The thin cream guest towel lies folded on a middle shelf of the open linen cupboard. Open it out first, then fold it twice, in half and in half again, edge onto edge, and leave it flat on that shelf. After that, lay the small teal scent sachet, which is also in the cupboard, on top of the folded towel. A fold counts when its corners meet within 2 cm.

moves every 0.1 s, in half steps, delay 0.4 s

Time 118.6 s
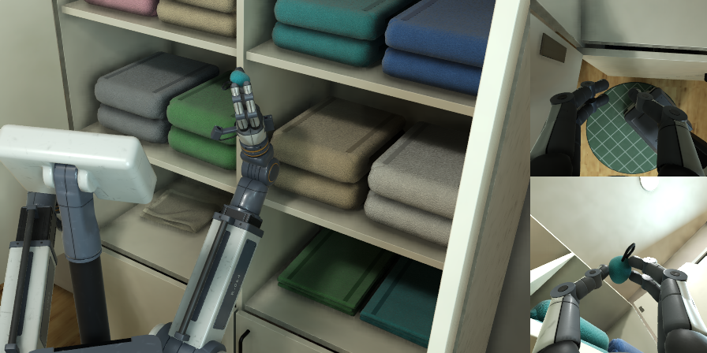C531 R499629548483406470511528405026t500479645i512522646m488521645e501706551 L390775620519593531585500447026t500522645i512479647m488479647e381729578

R488502504500494500500
R479504507500488500500
R473504510500484500500
R475502510500484498500
R477500508500484498500
R479502507500486498500
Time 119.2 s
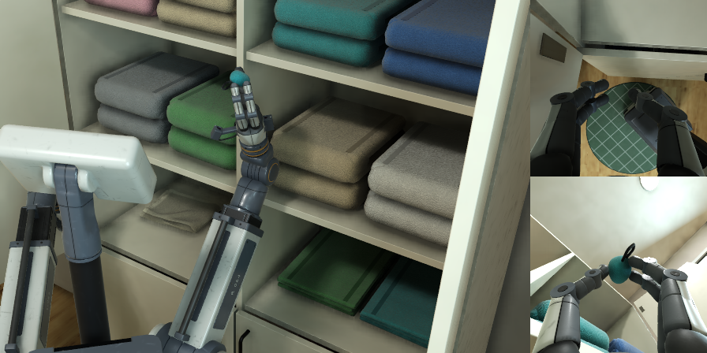C531 R499629548484406470512528405026t500479645i512522646m488522646e500707552 L390775620519593531585500447026t500522645i512479647m488479647e381729578

R479502507500486498500
R479502507500484500500
R477502506500484500500
R476502504500484498500
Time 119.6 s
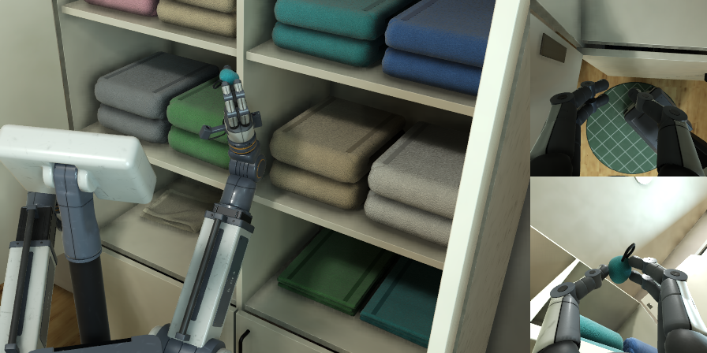C531 R493630551487406468523528407026t500479645i512522646m488522646e495707554 L390775620519593531585500447026t500522645i512479647m488479647e381729578

R476500504500486498500
R476500504500486498500
R476502504500484498500
R476502504500482498500
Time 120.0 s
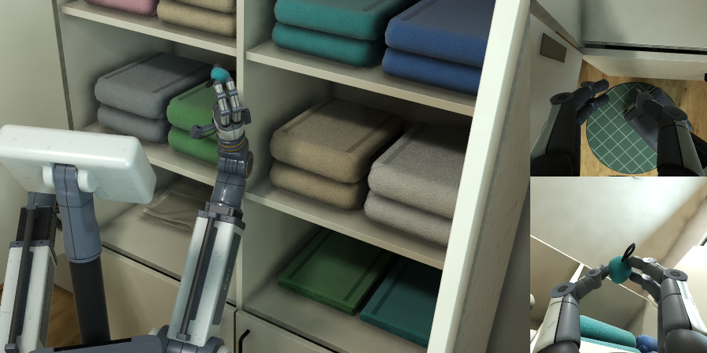C531 R489630552490406467534528410026t500479645i512522646m488522646e490707556 L390775620519593531585500447026t500522645i512479647m488479647e381729578

R474502502500480498500
R472502502500480498500
R470502501500478498500
R467500507498476498500
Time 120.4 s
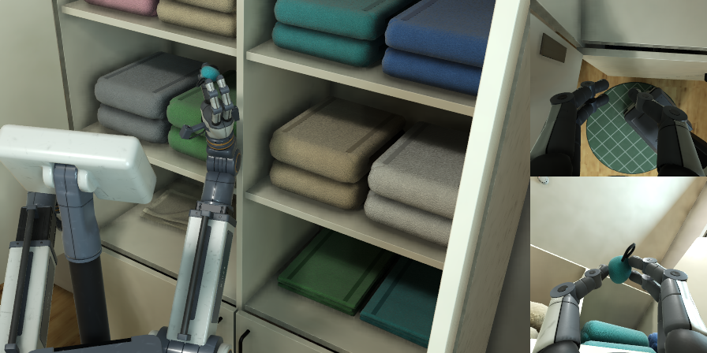C531 R484630553493406466544527414026t500479645i512522646m488522646e485707557 L390775620519593531585500447026t500522645i512479647m488479647e381729578

R458490543481472497500
R448484583463466496500
R437488601452462493500t500508498i500489497m500498500
R427498601450462492500t500509497m500497499
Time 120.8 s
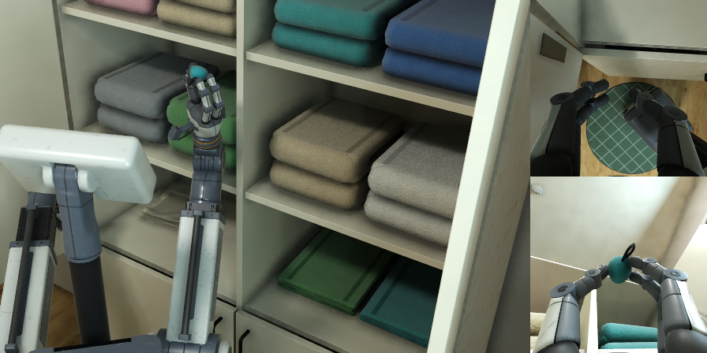C531 R478630554497406466557527422026t500479645i512522646m488522646e479707558 L390775620519593531585500447026t500522645i512479647m488479647e381729578

R418508596450466490500i500488496m500496499
R411514593450468490500t500510497
R409522589449472488500
R406532584449474484500
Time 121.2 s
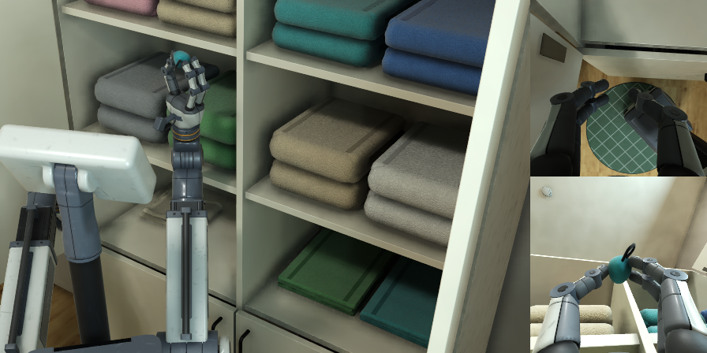C531 R468627569501401487575510434026t500479645i512522646m488522646e469707560 L390775620519593531585500447026t500522645i512479647m488479647e381729578

R405542576449476482500
R406550570449478482500
R407560563449480482500
R406568559446484480500
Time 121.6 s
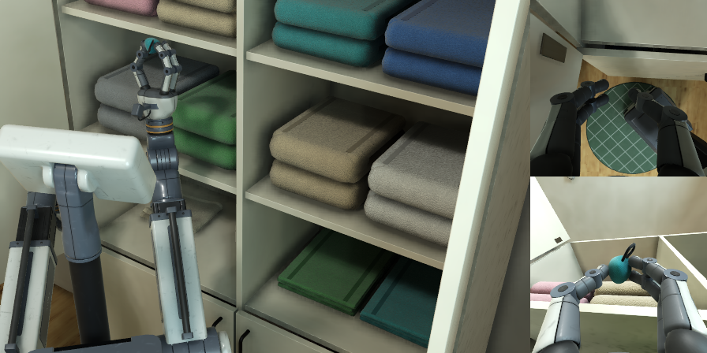C531 R449629590493403521588484455025t500479645i512521646m488521646e459708560 L390775620519593531585500447026t500522645i512479647m488479647e381729578

R409578551446486478500
R414588542446490478500
R422600533444494477500
R433608527443498475500
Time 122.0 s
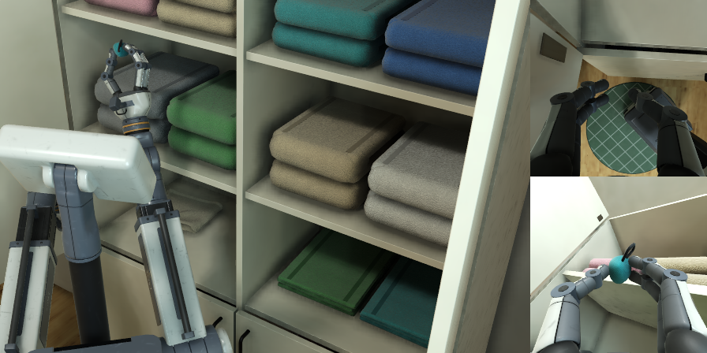C531 R429639606476418552590461480025t500479645i512521646m488521646e451708558 L390775620519593531585500447026t500522645i512479647m488479647e381729578

R448616518443500475500
R461620512444506477500
R481624505444510477500
R496626501444514477500
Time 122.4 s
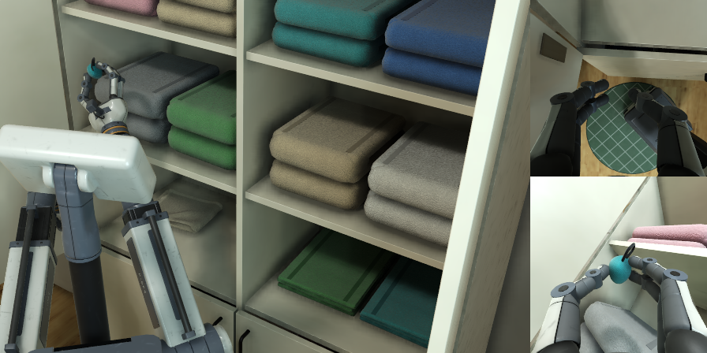C531 R411658616461448576583445505025t500480645i512521646m488521646e444708554 L390775620519593531585500447026t500522645i512479647m488479647e381729578

R510626498446520480500
R520626499449524482500
R529626505451526485500
R535624515455526487500
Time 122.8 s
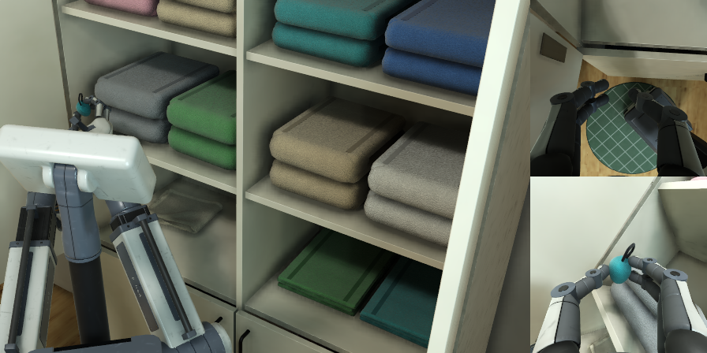C531 R402683619458489590574438527025t500480645i512521646m488521646e439709550 L390775620520593531585500447026t500522645i512479647m488479647e381729578

R538620524464526490500
R540618534468526493500
R541616544473524496500
R538614551475522498500
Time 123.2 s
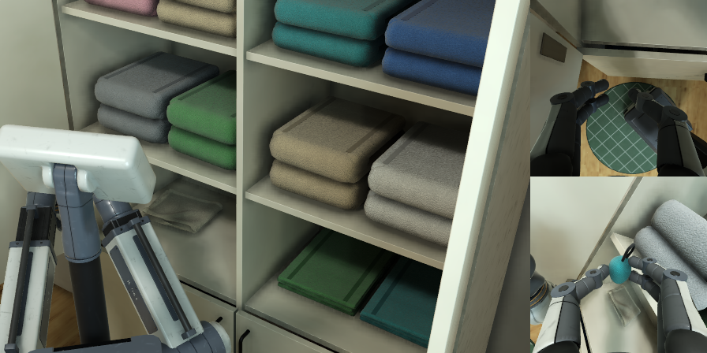C531 R406711620474528592571441538025t500480645i512521646m488521646e435712550 L390775620520593531585500447026t500522645i512479647m488479647e381729578

R536610563478520503500
R532602574483520507500
R526592585485518510500
R523582594486516514500
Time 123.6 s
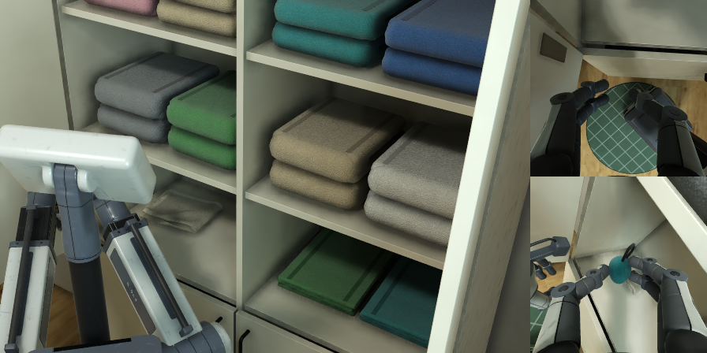C531 R415737627492550586575446538024t500480645i512521646m488521646e433721558 L390775620520593531585500447026t500522645i512479647m488479647e381729578

R528570597487516518500
R534560598489518522500
R545548592490518524500
R556540586488520526500
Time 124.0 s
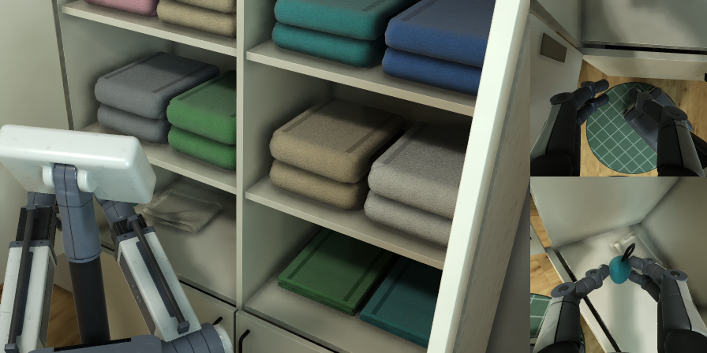C531 R422759642502561579582454534024t500480645i512521646m488521646e433732574 L390775620520593531585500447026t500522645i512479647m488479647e381729578

R567526578486520527500
R574516571486520527500t500507498m500498499
R574506559488518524500t500505499i500490497m500499500
R566502546489516522500
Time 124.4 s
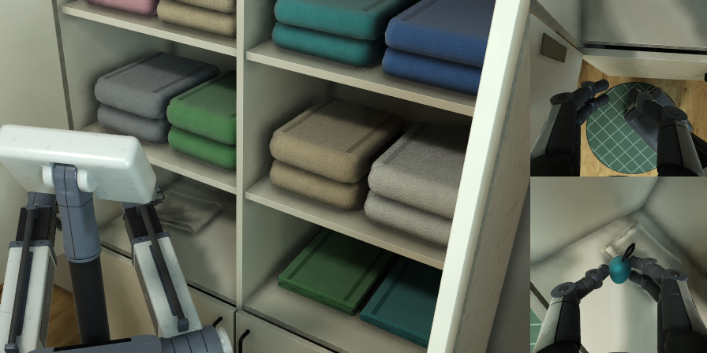C531 R429772663502569573592470526024t500480645i512521646m488521646e437738596 L390775620520593531585500447026t500522645i512479647m488479647e381729578

R540498524494510513500
R515500508t500507498i500491497
R502500498
R500500498500500500500
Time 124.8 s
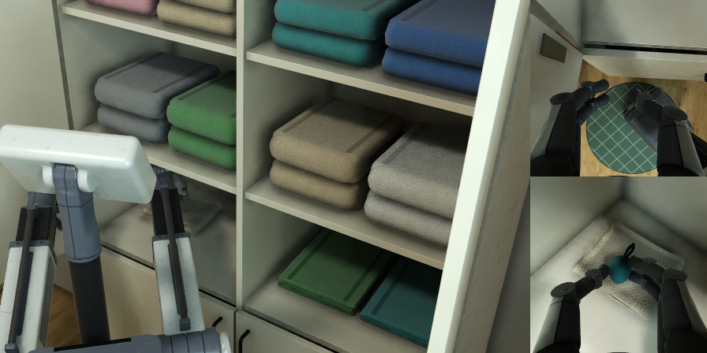C531 R443776678498576565599490514025t500479645i512521646m488521645e450737615 L390775620520593531585500447026t500522645i512479647m488479647e381729578

hold
R500504500
R499518506491500497500
R496534513481500495500
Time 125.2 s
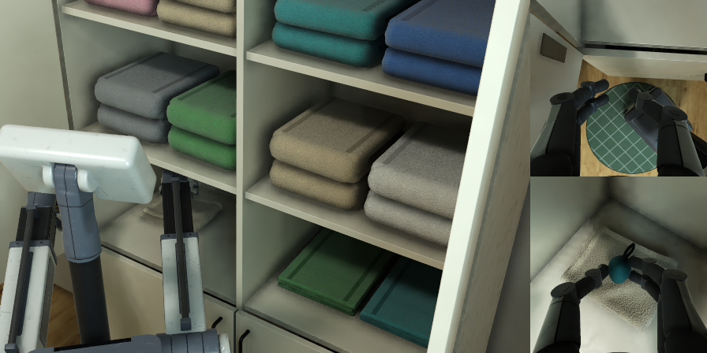C531 R449776682496577563599497510025t500479646i512521646m488521646e455736620 L390775620520593531585500447026t500522645i512479647m488479647e381729578

R496538515479500495500
R498534512481500495500
R499528508485500496500
R499522506489500498500t500505498i500493498m500499500
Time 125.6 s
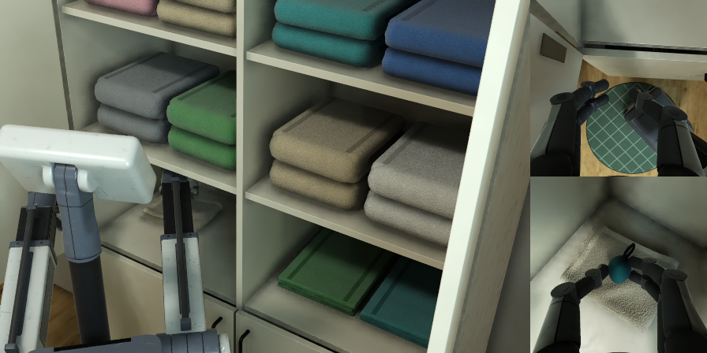C531 R449778682497579561599496510026t500479646i512521646m488521646e455737621 L390775620520593531585500447026t500522645i512479647m488479647e381729578

R500512502494500499500t500502500i500498500m500499500
Rt500499500i500501500m500501500
Rt500498500i500502500m500502500
R500500498t500497500i500503500m500504500
